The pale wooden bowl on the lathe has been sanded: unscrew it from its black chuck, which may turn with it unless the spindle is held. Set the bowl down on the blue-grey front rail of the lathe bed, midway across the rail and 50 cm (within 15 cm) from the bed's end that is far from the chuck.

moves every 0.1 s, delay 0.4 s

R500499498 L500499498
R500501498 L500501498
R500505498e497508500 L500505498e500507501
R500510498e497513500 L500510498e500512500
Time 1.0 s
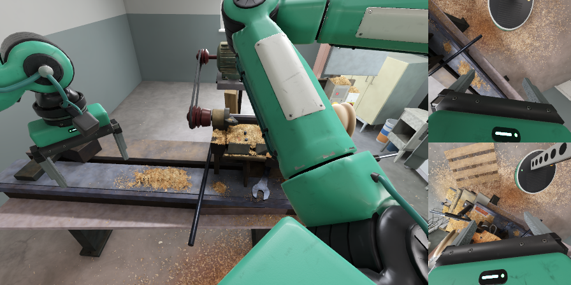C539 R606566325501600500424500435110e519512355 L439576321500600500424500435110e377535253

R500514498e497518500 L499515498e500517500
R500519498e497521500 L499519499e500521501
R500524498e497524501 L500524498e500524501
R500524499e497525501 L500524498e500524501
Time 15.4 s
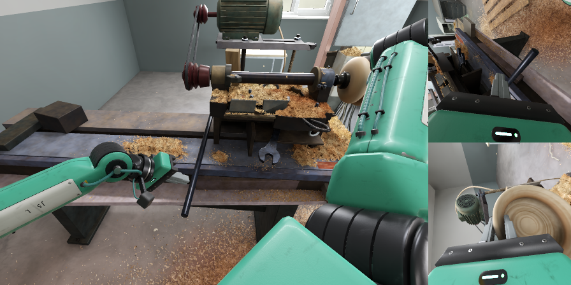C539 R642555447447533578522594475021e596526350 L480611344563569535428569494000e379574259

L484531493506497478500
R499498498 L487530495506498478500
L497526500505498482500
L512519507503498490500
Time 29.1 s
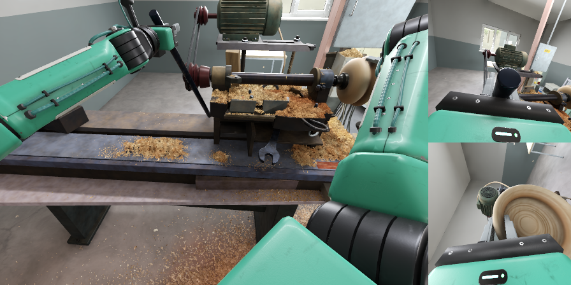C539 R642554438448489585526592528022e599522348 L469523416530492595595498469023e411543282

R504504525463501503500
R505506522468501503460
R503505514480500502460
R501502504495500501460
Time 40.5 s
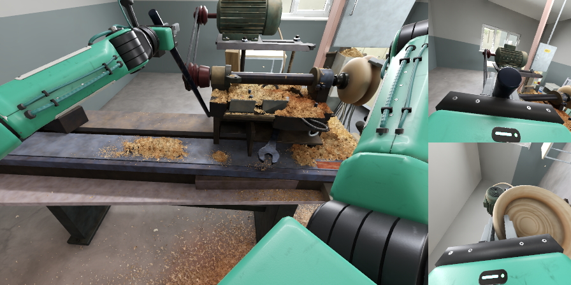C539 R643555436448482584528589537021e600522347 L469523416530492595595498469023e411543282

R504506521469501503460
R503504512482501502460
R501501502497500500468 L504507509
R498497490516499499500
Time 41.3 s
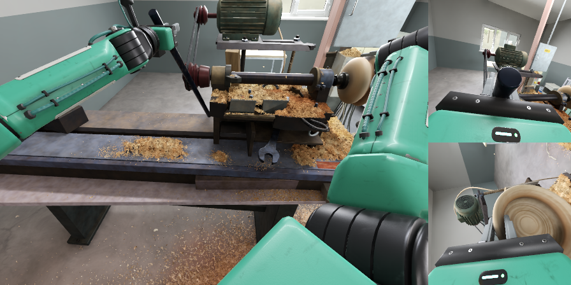C539 R644555449447534577522594474022e599528351 L470523416530492595595498469023e411543282

R497501490513499499525
R498498507490499501500
R500497521469499503500
R502499527461500503500 L503507509
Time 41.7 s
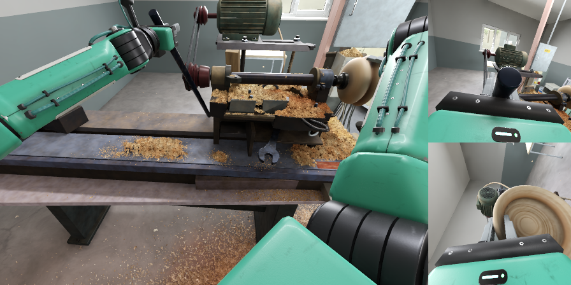C539 R643554438448490585527592527021e600521347 L470523416530492595595498469023e411543283

R504504525463501503500
R505506522467501503460
R503505514479501502460
R501502504494501501460
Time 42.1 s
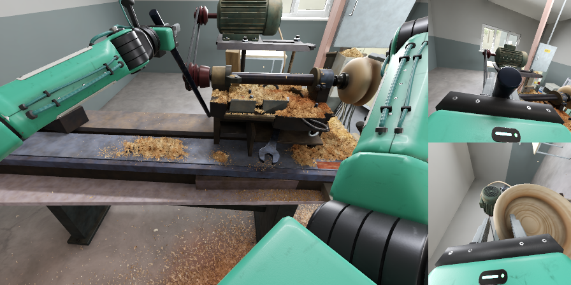C539 R643553440447498585526595518046e598521348 L470523416530492595595498469023e412543283

R499498493513500500476
R497495482528499498500e490478497
R496496474537500497500 L503508508
R496500471542500496500
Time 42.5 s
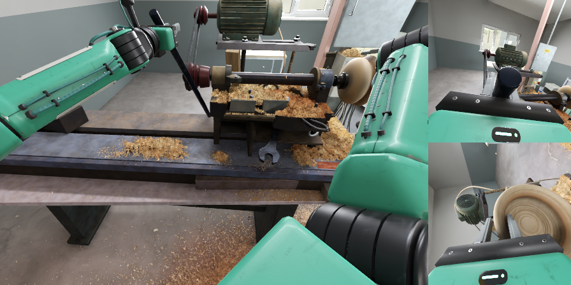C539 R644555449447535577523594473024e599528350 L470523416530492595595498469023e412543282

R496502475535500497500 L504507509
R497501488517499499500
hold
L503508508
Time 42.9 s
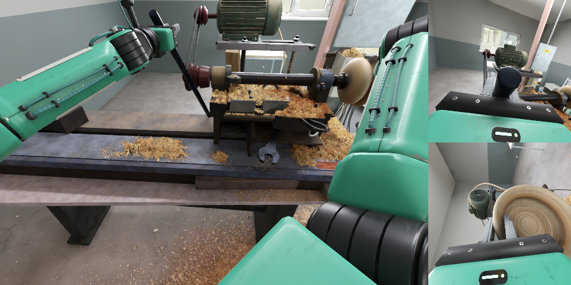C539 R643554442448507585525597508021e597521349 L470524416530492595595498469023e411543282

R497499500
hold
R498498506492499500525
R499496518473499502500 L504507509
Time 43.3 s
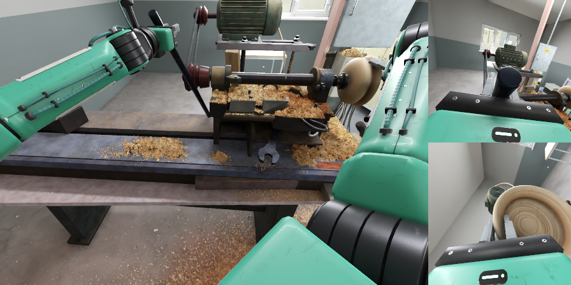C539 R643555435448481583528588538021e601523346 L469524416530492595595498469023e411543282

R501498526461499504500
R503502526462500503500 L503507509
R505507524466501503460
R504505516476501502460
R502502506491501501460
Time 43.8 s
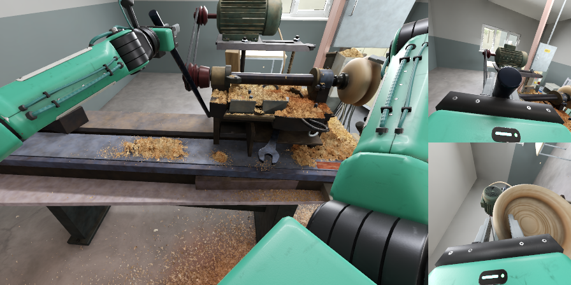C539 R643554439447496585526594521047e598521348 L470524416530492595595498469023e412543283

R499499495509500500476
R497495484525500498500e483482503 L503507508
R496496476535500497500e488485501
R496499472541500497500
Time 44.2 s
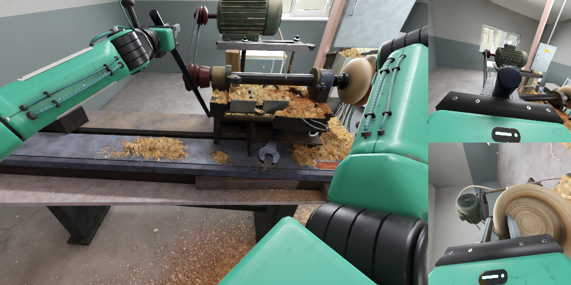C539 R644555448446534577522594474024e600528350 L470524416530492595595498469023e412543283

R496502474539500497500
R497502485522500499500 L504507508
R498499500500499500525
R499497516477499502500
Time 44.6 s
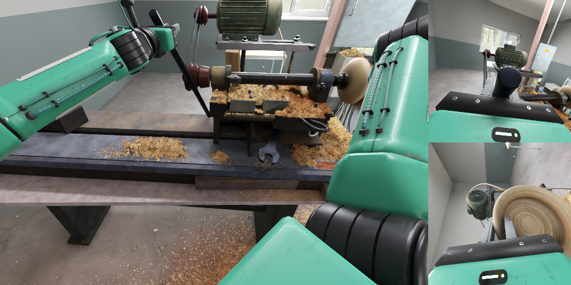C539 R644554442447510584525597504021e596523351 L470524416530492595595498469023e411543282

R501498525462499504500 L503507508
R503501526462500504500
R504505523466501503500 L503507509
R504505517474501502460
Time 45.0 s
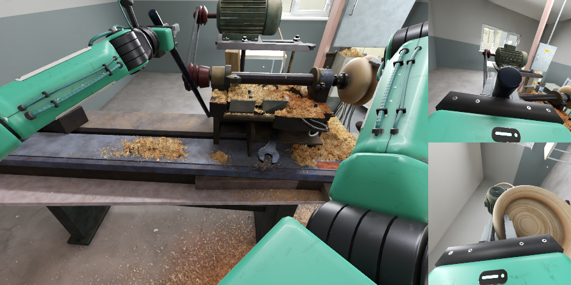C539 R643555436448483583528589535029e599523349 L469524416530492595595498469023e411543282

R502503509487501501460
R501501498504501500460
R498497486523500498476
R496495477534500497500
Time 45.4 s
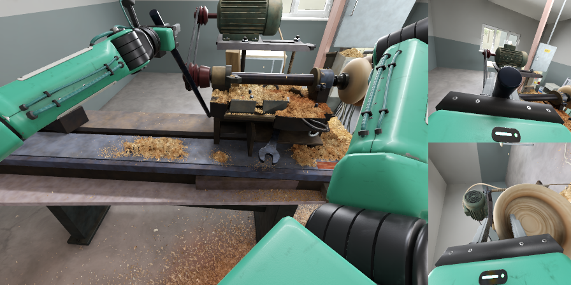C539 R644554447446527580523596483046e597526351 L470524416530492595595498469023e412543283

R496499473540500497500 L503507508
R496502473540499497500
R497502482525500498500
R498500496505499500525 L504507508
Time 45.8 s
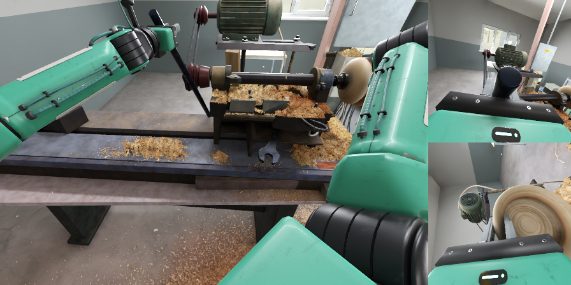C539 R644555446447523582524596488021e596525351 L470524416530492595595498469023e411543282

R498497513482499502500
R501497525464500503500 L503507508
R503500526461500503500
R504505523465501503500 L503507509
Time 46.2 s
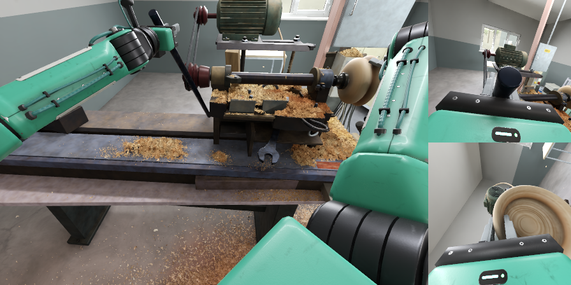C539 R643555436448481583528588537021e600523348 L469524416530492595595498469023e411543282

R504506519471501503460
R502503511485501502460
R501501500501500500460
R499497488519500498477
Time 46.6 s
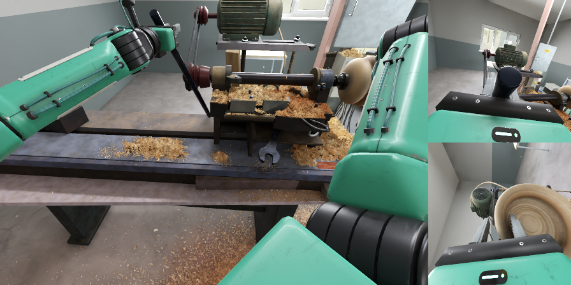C539 R643554444447515583524597498046e597523350 L470524416530492595595498469023e412543283

R497495478532500497500e489478498
R496498473539499497500 L503507508
R495501472541499496500
R497502480528500498500
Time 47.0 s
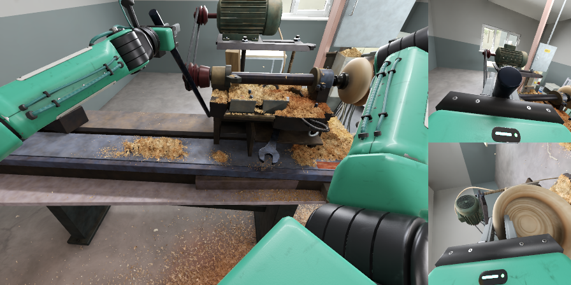C539 R644555448447533578522594476022e599528351 L470524416530492595595498469023e411543282

R497501493509499499525
R498498510486499501500 L503507508
R500497523466499503500
R502499527461500503500
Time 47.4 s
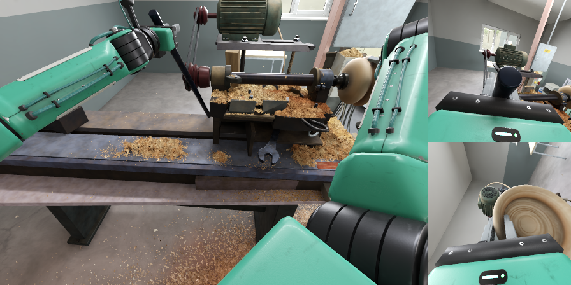C539 R643555437448488584527591530021e599523349 L470524416530492595595498469023e411543282

R504504524464501503500
R505506520469501503460 L503507509
R503504512482501502460
R501501502498501500463
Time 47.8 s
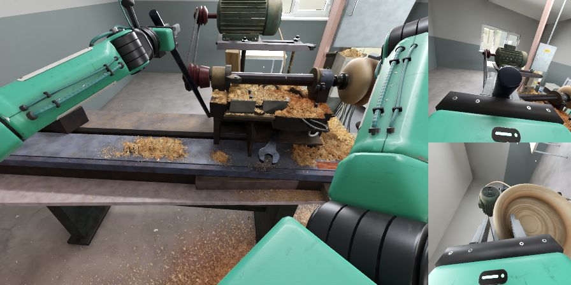C539 R643554440447501585526595515046e597522350 L470524416530492595595498469023e412543283

R498497491516500499500
R496495480530500498500 L503507508
R496497474538500497500
R495501471542499496500
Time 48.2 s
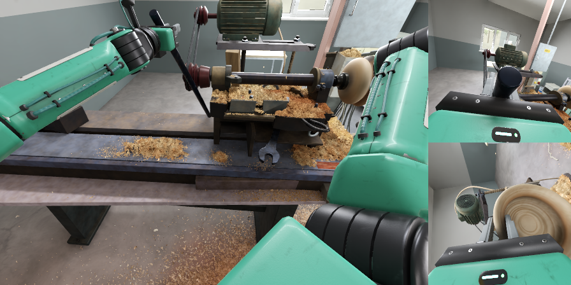C539 R644555448446535577522594473022e599529351 L470524416530492595595498469023e412543283

R496502478532499498500
R497501491513499499500
L503507508
R497499500501499500500
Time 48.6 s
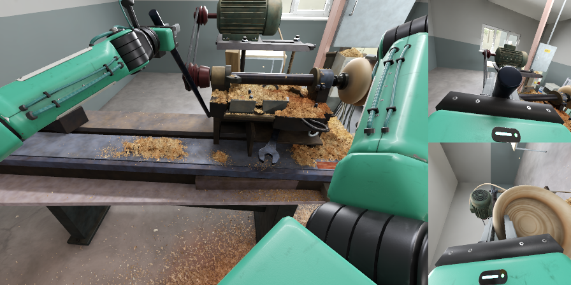C539 R644554441448504585526596511021e597522349 L470524416530492595595498469023e412543282

hold
R497499500500499500525
R498498508488499501500
R500496521469499503500
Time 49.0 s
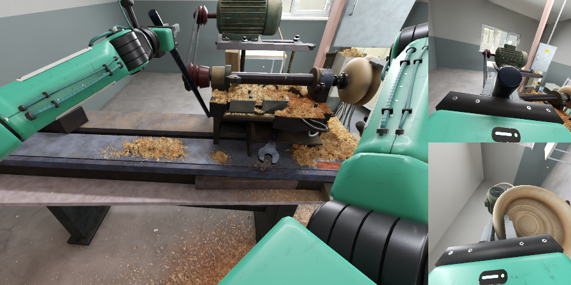C539 R643555435448481583528588538021e600523347 L470524416530492595595498469023e411543282

R502498527461500503500
R503503525464501503500
R504506522468501503460 L503506509
R504505514479501502460
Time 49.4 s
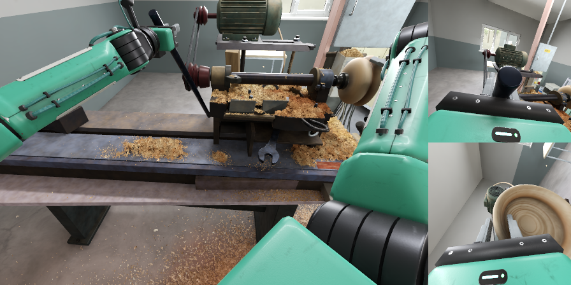C539 R643555437447487584527591532045e599522348 L470524416530492595595498469023e411543282

R502502504494501501466
R499497492512500499500 L503507508
R497495481528500498500
R496496475537500497500e495483495
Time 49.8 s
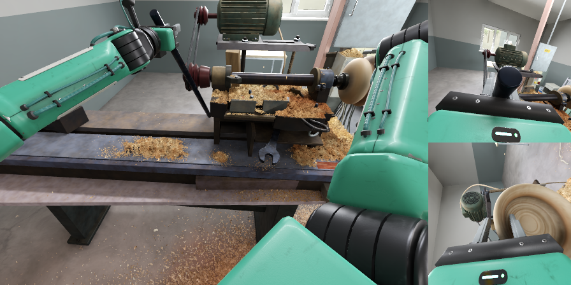C539 R644555448446530579523595479034e599527351 L470524416530492595595498469023e412543283

R496500472541499497500e507498493
R496502476534499497500e515506493
R497502488517499499500e510505495
R498499503495499501525 L503507508
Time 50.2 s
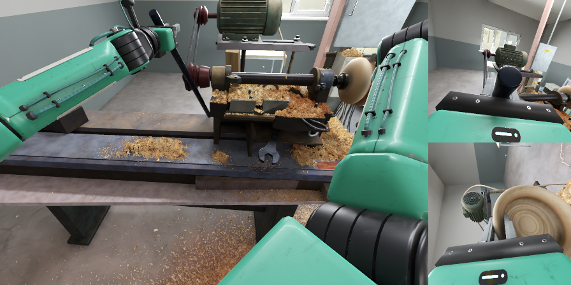C539 R644554445447518583524597494021e597523350 L470524416530492595595498470023e412543282

R499497518473499503500
R501498526462499503500
R503502526462500503500
R505506523465501503460
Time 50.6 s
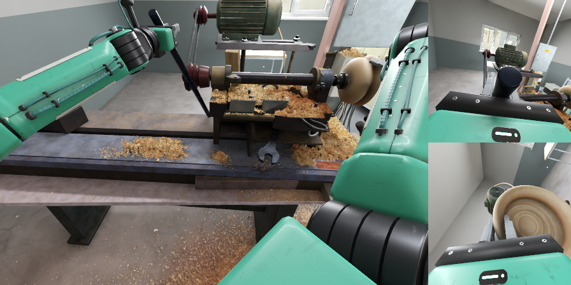C539 R643555435448481583528588538021e600523347 L469524416530492595595498469023e411543282

R503505515477501502460 L503506509
R501502505492501501466
R499497494510500499500 L503507508
R497495482527500497500
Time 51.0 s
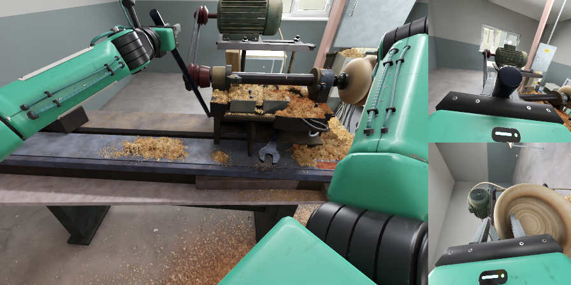C539 R644554445446519582524597493046e597524350 L470524416530492595595498469023e412543283

R496496475536500497500
R496500472540499496500 L503507508
R496502475536499497500
R497502486520500498500
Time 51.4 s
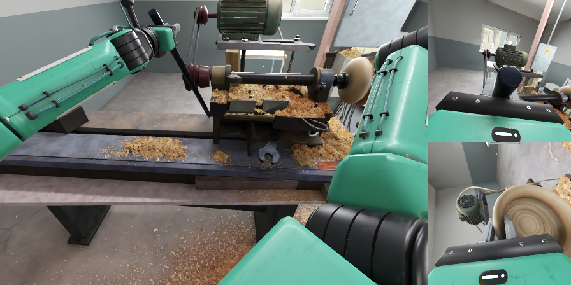C539 R644555447447529579522595480022e598527350 L470524416530492595595498470023e411543282

R498499501498499500525
R499497517475499502500
R500497526462499503500
R503501526461500503500
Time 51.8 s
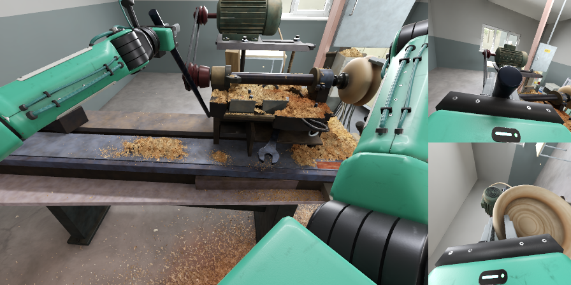C539 R643555436448484584527590534022e601523347 L470524416530492595595498469023e411543282

R505506524464501503460
R504505516476501502460
R502502506491501500460 L503506509
R500499495508500499476e492493501
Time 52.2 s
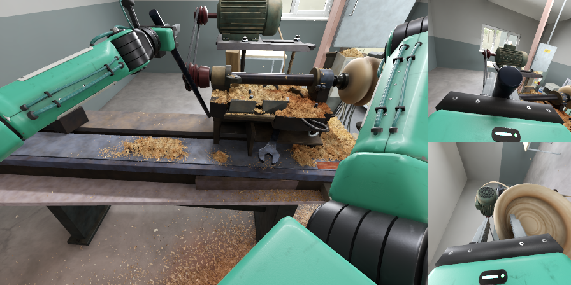C539 R643553442447506584525597508047e598522349 L470524416530492595595498469023e412543283

R497495484525500498500e486481502 L502507508
R496496476535500497500
R496499472541500497500
R496502474538499497500 L503507508
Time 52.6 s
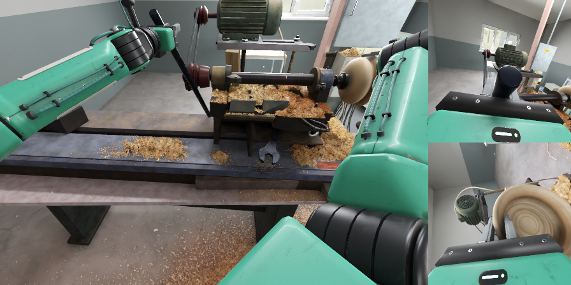C539 R644555448447534577522594473022e600529350 L470524416530492595595498469023e412543282

R497502485521499499500
R498499500500499501525
R499497516477499502500
R500498526462499503500
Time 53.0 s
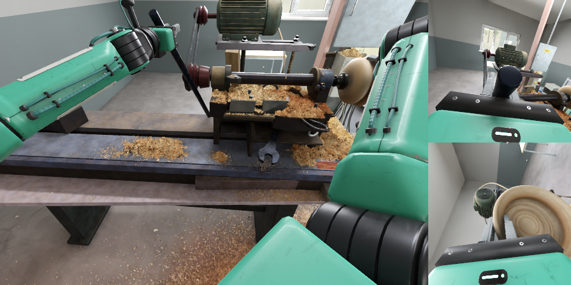C539 R644554439448496585527594521021e598522349 L470524416530492595595498470023e412543283

R502501526461500504500
R505505524464501504500 L502506508
R504506517474501502460
R502503507489501501460
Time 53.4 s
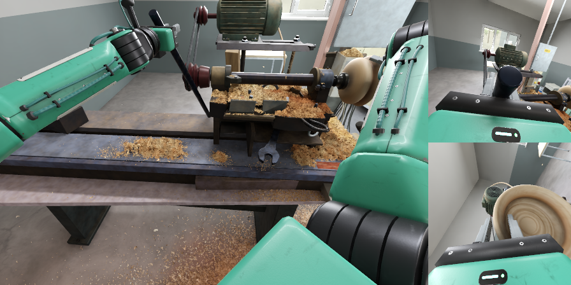C539 R643554438447493585527593525046e598522349 L470524416530492595595498469023e412543283

R500498496507500500461
R498495485524500498500
R497495476534500497500
R496499472540499496500 L503507508
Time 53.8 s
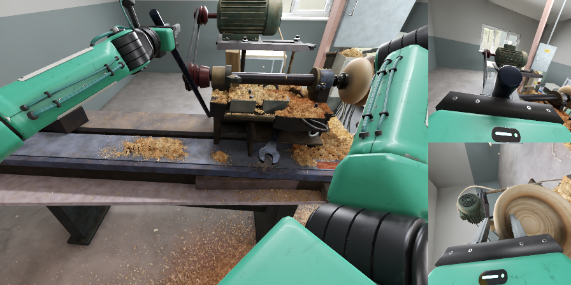C539 R644555448446533578522594475039e599529351 L470524416530492595595498469023e412543282

R496502473539499497500
R497502484522500498500
R498500496506500499500
hold
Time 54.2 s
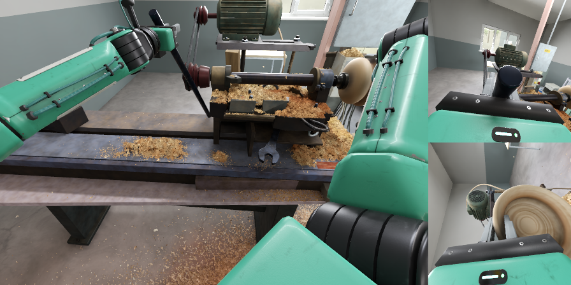C539 R644554443448510585525597504021e597522349 L470524416530492595595498469023e412543282

R497499500500499500500
hold
R498498503495499500525
R499497515478499502500
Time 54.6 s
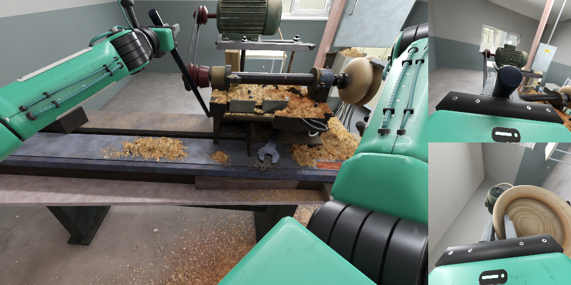C539 R644555435448481583528588538021e601523347 L470524416530492595595498470023e411543282

R500497525463499503500
R503501526461500503500
R505505524464501503500 L502506508
R504505518473501502460
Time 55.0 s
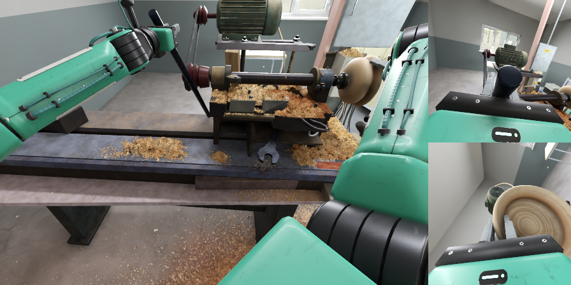C539 R643555436448482583528589536022e601523347 L470524416530492595595498470023e411543282

R502503509488501501460
R500500497505501500463
R498496486522500498500e489482500
R497495477533500497500
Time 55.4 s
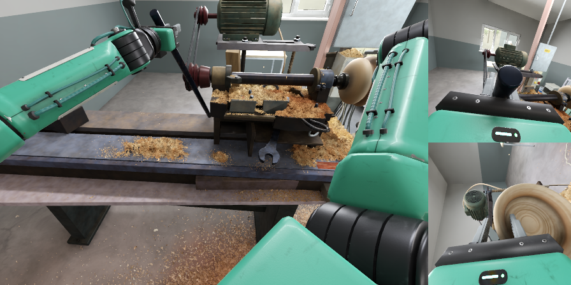C539 R644555446446526580523596484046e598526350 L470524416530492595595498469023e412543283

R496499473539499497500
R496502473539499497500 L503507507
R497502483524499498500
R498500497505499500525 L503506508
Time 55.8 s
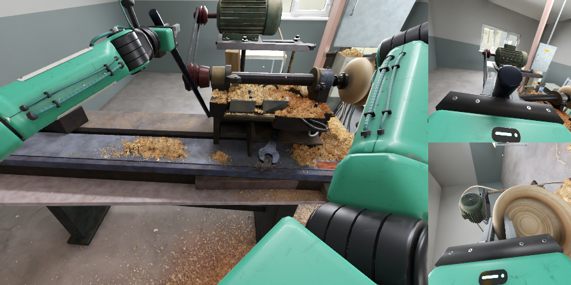C539 R644554446447522582523597489021e597525350 L470524416530492595595498469023e412543282

R499497512482499502500
R500496524464499503500 L502506508
R502500527461500503500
R504505524464501503500
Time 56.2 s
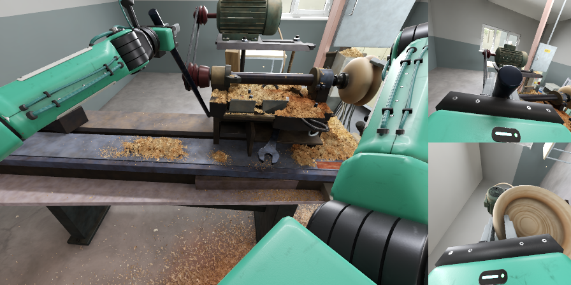C539 R644555435448481583528589537021e601523347 L470524416530492595595498469023e411543282

R504506519471501502460
R502503510486501501460
R501501498503500500468
R498496486520500498500 L502507507
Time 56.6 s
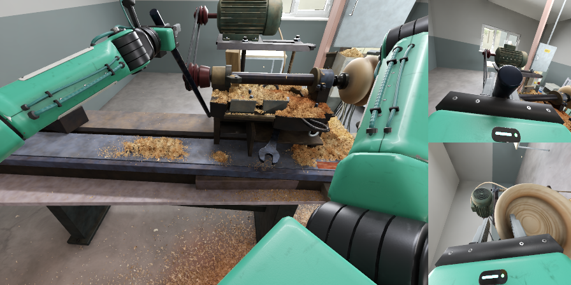C539 R644553444447514583524597499046e597523350 L470524417530492595595498469023e412543283

R497495477532500497500
R496498473539499497500
R496502472540499496500 L503506508
R497502482526500498500 L503506508
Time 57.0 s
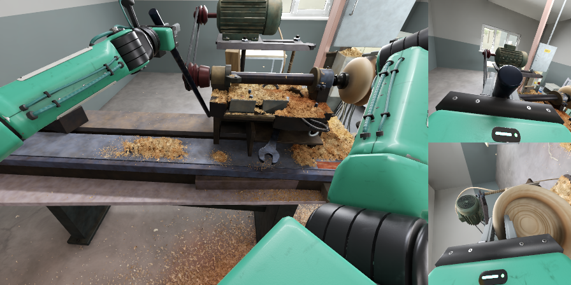C539 R645555448447531578522595477022e599528350 L470524416530492595595498469023e411543282

R498500495507500500525
R498497511484499501500
R501498524465499503500 L502506507
R503501527460500503500
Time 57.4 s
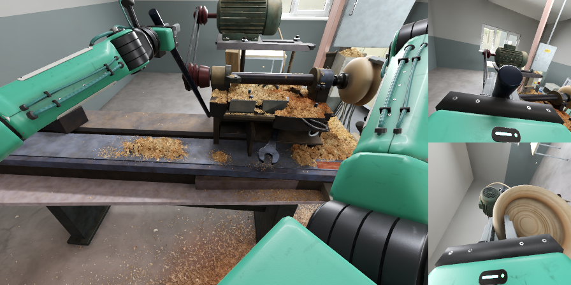C539 R644554437448487584527591531021e601522347 L470524416530492595595498469023e412543283

R504504524464501503500
R504505519471501503460
R502503510484501501460
R501500499500500500461 L502506508
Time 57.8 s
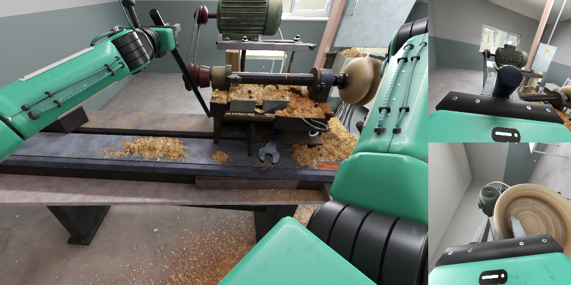C539 R644554441447501585525596514046e599521348 L470524417530492595595498469023e412543283

R498496488519500499500e488487503
R497495478532500497500e485484503 L502506507
R496498474538500496500e498491497
R496501472541499497500e512502492
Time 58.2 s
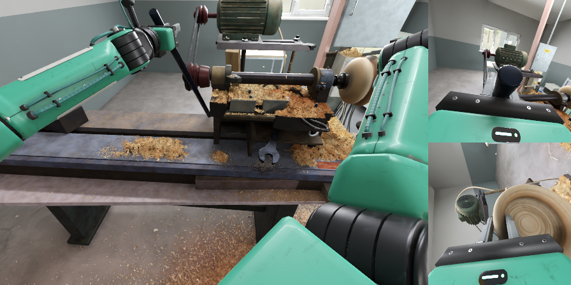C539 R645555448447534577522594474022e600528350 L470524416530492595595498469023e412543282

R497502480528499498500
R498500493509499499525 L503506507
R498498509486499501500
R500496523467499503500 L502506507
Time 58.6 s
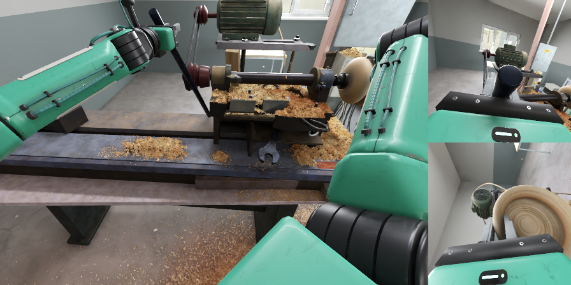C539 R644554440448501585526595515021e597523350 L470523416530492595595498469023e412543282

R502499526461500504500
R504504524464501503500
R504506520469501502460 L502506508
R502503511483501501460
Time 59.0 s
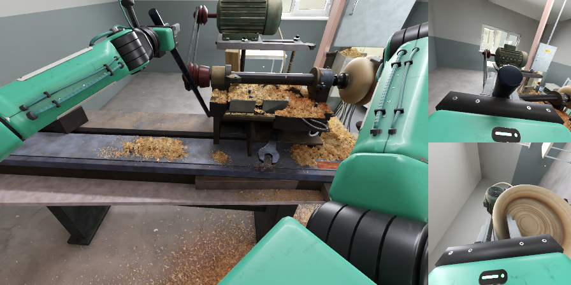C539 R644554437447488584527592530044e598523349 L470524416530492595595498470023e411543282

R501501501499501500460
R499496490518500499500
R497495479531499498500 L502506507
R496498474538499497500
